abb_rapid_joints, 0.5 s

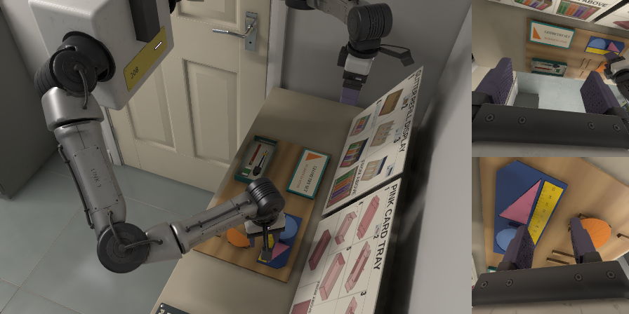R joints 43 39 -60 99 56 -90 106, 492 -210 46, 0 3 -100, -83 -55 -2, 51. L joints 88 19 -73 76 84 -105 56, 606 84 350, 0 0 -100, 0 -100 0, 94. Torso joints 404. Base. Camera 663 -805 1048, -25 61 -75, 93 37 -1
T_ROB_R: MoveAbsJ [42.8,38.8,-59.9,98.9,56.1,-90.3,106.1], vmax, fine, tool0;
T_ROB_R: g_MoveTo 51.4;
T_ROB_L: MoveAbsJ [88.2,18.9,-73.1,75.8,84.2,-105.3,55.9], vmax, fine, tool0;
T_ROB_L: g_MoveTo 94.0;
Set_torso [404.3];
Set_base [0.0,0.0,0.0];

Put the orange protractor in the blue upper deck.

T_ROB_R: MoveAbsJ [42.3,46.1,-65.4,109.2,56.7,-88.4,78.1], vmax, fine, tool0;
Set_base [-0.2,0.0,0.0];
